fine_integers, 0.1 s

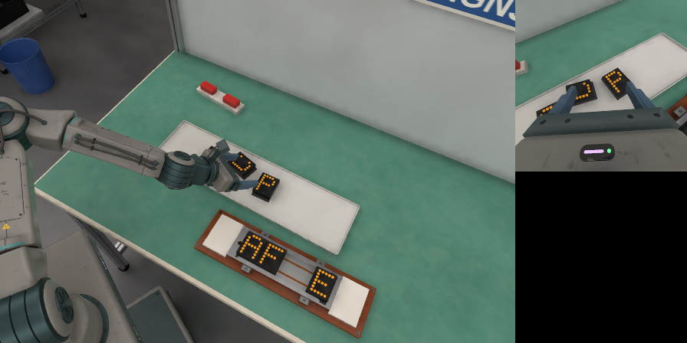R 590 137 88, 78 -3 -62, -4 -100 0, 93. Base. Camera 293 -304 900, 34 43 -84, 82 -57 4
59035,13705,8753,28093,-552,13571,9268,0,0,0

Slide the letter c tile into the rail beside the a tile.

60783,17477,7239,28786,1964,13984,9268,-4,0,0
